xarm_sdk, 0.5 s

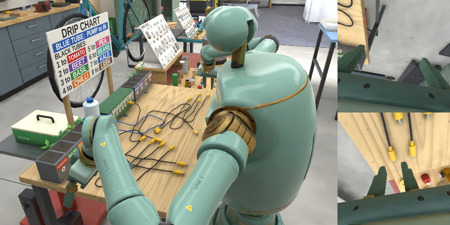R 295 -605 64, -1 -20 -98, 100 -9 1, 30. L 458 360 166, 43 -1 -90, 0 100 -1, 110. Base. Camera 63 799 692, 28 -83 -49, -95 -31 -2
right.set_servo_cartesian([294.9, -605.1, 63.6, 179.7, 11.8, 84.7])
right.set_gripper_position(229)
left.set_servo_cartesian([458.4, 359.6, 165.9, -179.5, 25.2, 179.9])
left.set_gripper_position(850)
base.move(0.0, 0.0, 0.0)

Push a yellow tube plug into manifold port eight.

right.set_servo_cartesian([294.2, -601.6, 49.9, 179.7, 11.9, 84.8])
left.set_servo_cartesian([458.5, 359.6, 165.8, -179.5, 25.3, 179.9])
